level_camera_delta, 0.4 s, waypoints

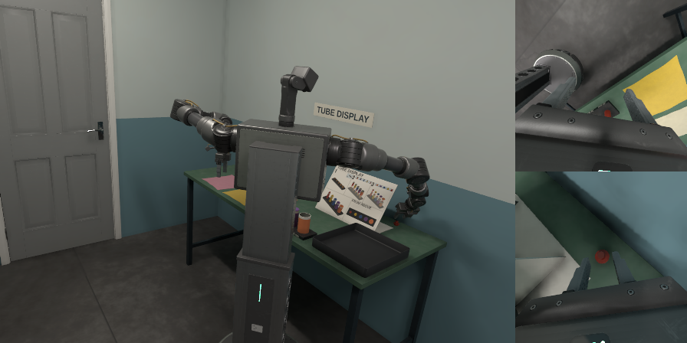R 858 774 1825, -4 79 61, 100 0 6, 40. L -156 604 1883, 0 100 0, 25 0 97, 88. Base. Camera 1636, 2 30 95, 100 -7 0

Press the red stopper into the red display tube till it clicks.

R498524518 L500500500 B500500500
